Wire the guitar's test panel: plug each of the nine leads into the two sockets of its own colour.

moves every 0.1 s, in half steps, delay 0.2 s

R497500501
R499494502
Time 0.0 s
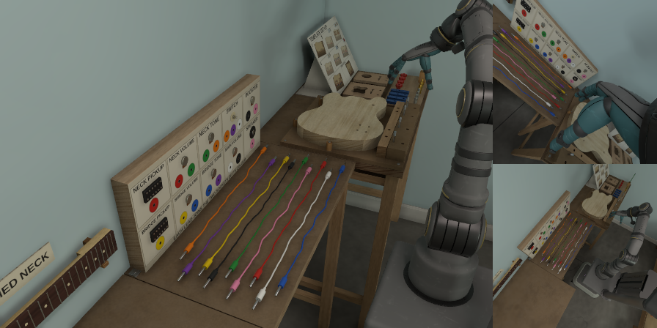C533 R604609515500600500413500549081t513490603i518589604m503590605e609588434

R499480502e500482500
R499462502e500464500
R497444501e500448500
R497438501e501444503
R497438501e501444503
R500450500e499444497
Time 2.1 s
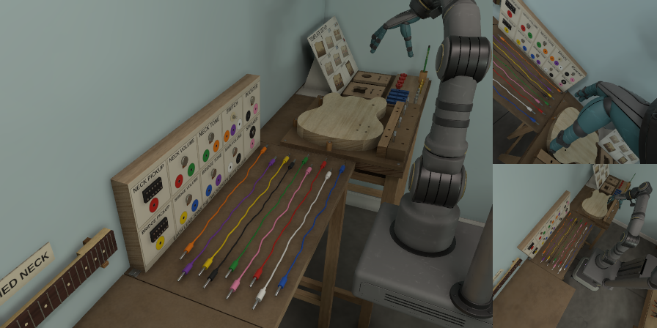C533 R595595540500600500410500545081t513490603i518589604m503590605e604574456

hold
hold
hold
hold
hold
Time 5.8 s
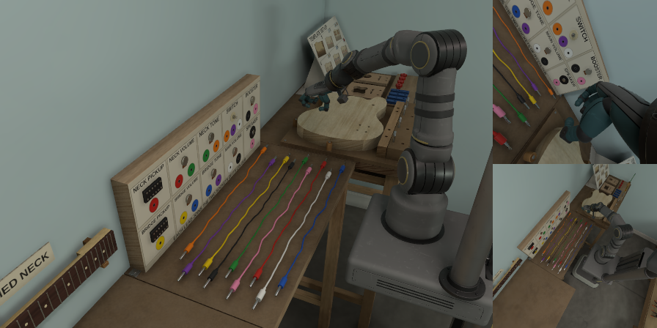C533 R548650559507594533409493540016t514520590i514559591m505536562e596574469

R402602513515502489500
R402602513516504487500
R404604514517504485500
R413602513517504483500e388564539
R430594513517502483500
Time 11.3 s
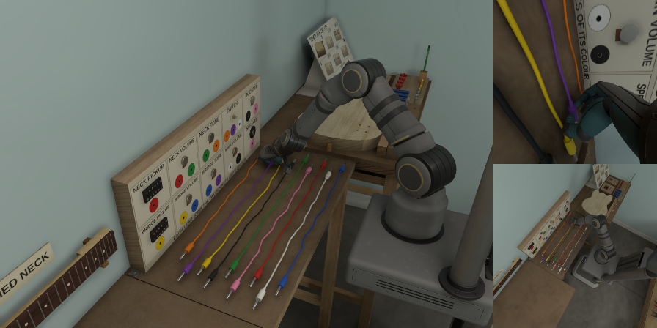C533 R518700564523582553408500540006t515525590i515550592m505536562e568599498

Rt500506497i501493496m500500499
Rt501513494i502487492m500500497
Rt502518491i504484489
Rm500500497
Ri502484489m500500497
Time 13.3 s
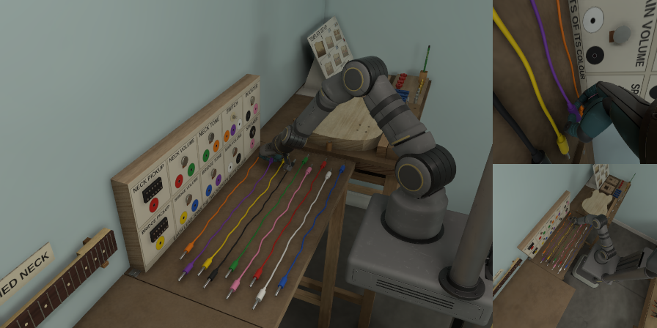C533 R518697564523582553408501539002t514528590i515548592m505537553e569597497

R479450451496452499500
R474460442498450499500
R470466441499450497500
R467466442501450498500
R466468445501450498500
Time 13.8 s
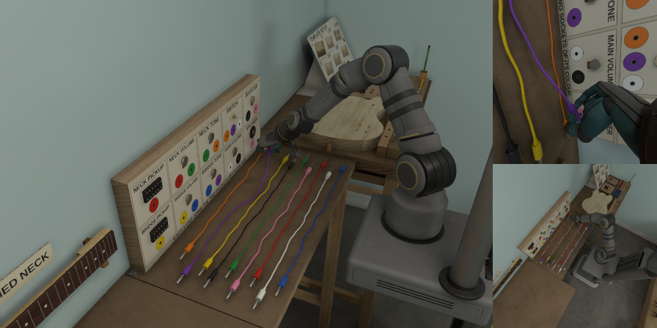C533 R513684555506583556400502508002t514528590i515548592m505537553e583589495

R466470450501450498500
R465474452500450496500
R467478448500450496500
R466488444499450497500
R469500436499450497500
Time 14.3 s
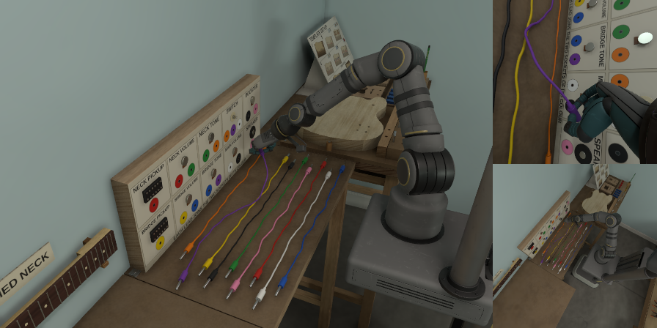C533 R507679545490583556403504477002t514528590i515548592m505537553e590589498

R472514429498450499500
R475526423496450499500
R476536419494450498500e503542536
R476540424494450498500
R474542429494450500500
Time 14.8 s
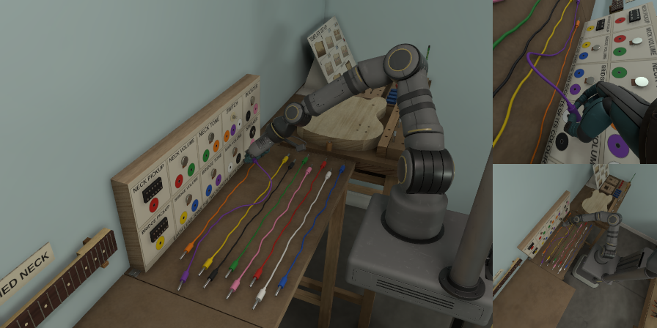C533 R500680530472583547419506442002t513528590i515548592m505537553e595596506

R471540443494452500500
R469536460493452501500
R465530480491454501500
R463524496491460501500
R460520508494470500500
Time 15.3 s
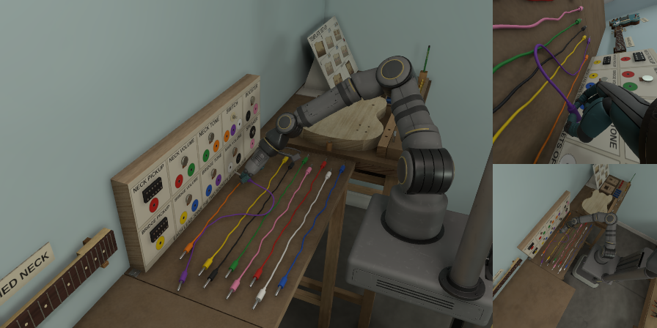C533 R494688517459585532444504418002t513528590i515548592m505537553e592609514

R463516513496480500500
R474510511
R486504507500494500500
hold
hold
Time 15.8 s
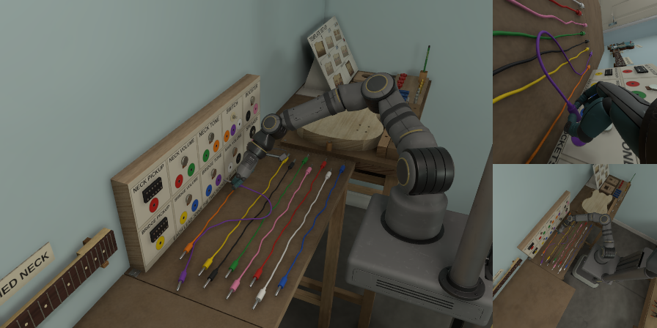C533 R487692518454586521459500409002t513528590i515548592m505537553e586617517

R500500500
hold
hold
R497502501498504495500
R495504502496506490500
R494504504493508486500
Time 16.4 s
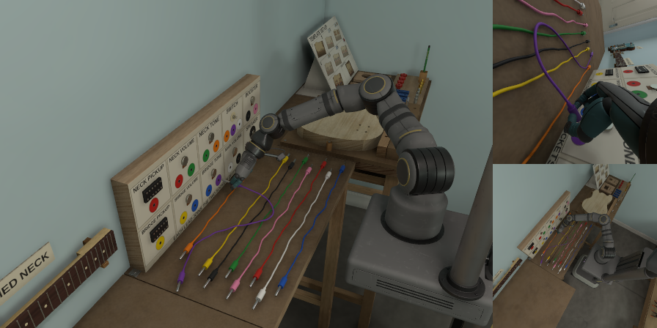C533 R486692518454586521460501408002t513528590i515548592m505537553e585618517

R494504504493506484500
hold
R497502501
R499500502499502497500
hold
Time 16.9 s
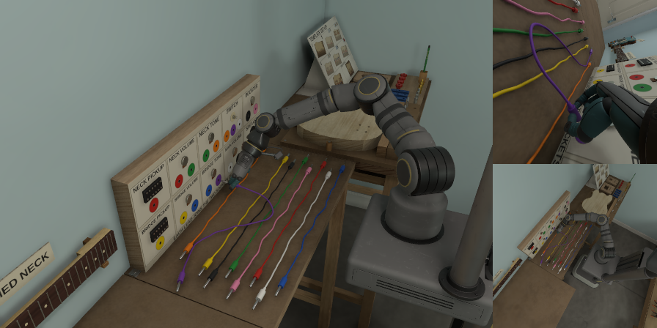C533 R486693519462591519456501410002t513528590i515548592m505537553e581617515

hold
hold
hold
R497502501
R496502505
R493502506
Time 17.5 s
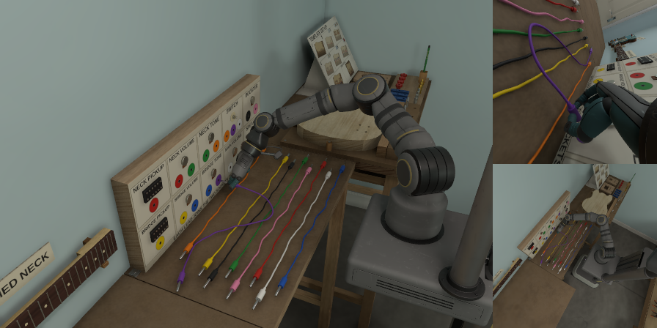C533 R485693519463591519456501410002t513528590i515548592m505537553e581617515

R491500505
R491500505
R490500504
R490498504
R488498504
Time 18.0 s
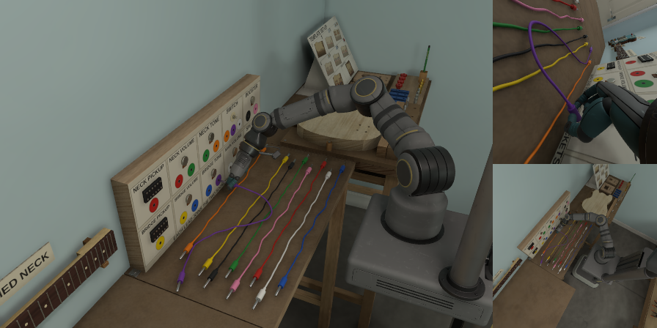C533 R484693520463591519456500410002t513528590i515548592m505537553e579619515

R492498503
hold
hold
hold
hold
hold
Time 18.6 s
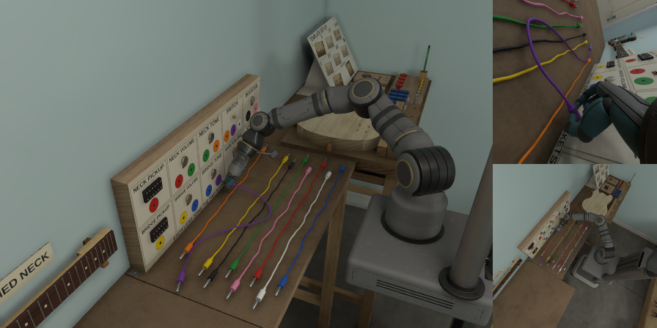C533 R482693521463591519456501410002t514528590i515548592m505537553e578619515

R497498501t504522487i505479483
R493496501t505524485i506477481
R490494503
R488494502502498505500t505524484
R488494504503496508500
R487494506504496510500
R486496507504494510500
